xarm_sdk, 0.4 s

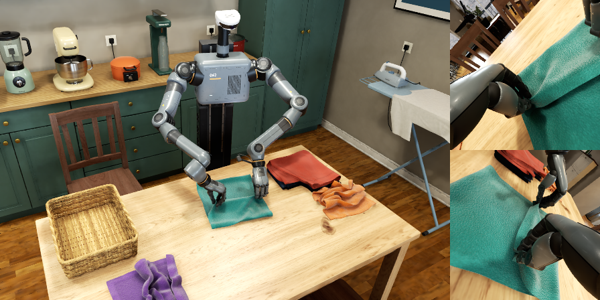R 610 -150 795, 0 -1 -100, 6 100 -1, 1, tips 16 35 124, 24 52 125, 6 54 127, -13 47 121. L 610 50 797, 2 0 -100, -100 0 -2, 0, tips 17 -44 122, 25 -58 122, 6 -53 127, -13 -51 121. Base. Camera 1930 -471 1915, -82 22 -53, 24 97 3
right.set_servo_cartesian([610.1, -149.8, 794.7, -179.6, 0.1, 176.4])
right.set_gripper_position(9)
right.move_thumb(16.5, 35.3, 124.5)
right.move_index(23.9, 51.9, 125.0)
right.move_middle(5.6, 53.6, 126.8)
right.move_ring(-12.6, 47.3, 120.8)
left.set_servo_cartesian([610.1, 50.2, 797.4, -179.0, 0.3, -90.2])
left.set_gripper_position(0)
left.move_thumb(17.3, -43.9, 122.4)
left.move_index(24.6, -58.5, 122.3)
left.move_middle(5.6, -52.9, 126.8)
left.move_ring(-12.9, -51.0, 121.3)
base.move(0.0, 0.0, 0.0)

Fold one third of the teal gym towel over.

right.set_servo_cartesian([601.6, -150.7, 790.1, -179.6, 0.1, 177.4])
right.set_gripper_position(0)
right.move_thumb(21.1, 72.0, 106.7)
right.move_index(22.1, 32.2, 115.6)
right.move_middle(5.6, 38.6, 118.7)
right.move_ring(-13.1, 47.7, 120.5)
left.set_servo_cartesian([602.2, 49.9, 793.1, -179.5, -0.1, -90.2])
left.move_thumb(21.6, -72.3, 106.9)
left.move_index(24.2, -47.2, 118.1)
left.move_middle(5.6, -38.3, 118.4)
left.move_ring(-13.0, -50.9, 121.3)
base.move(0.1, 0.0, 0.0)
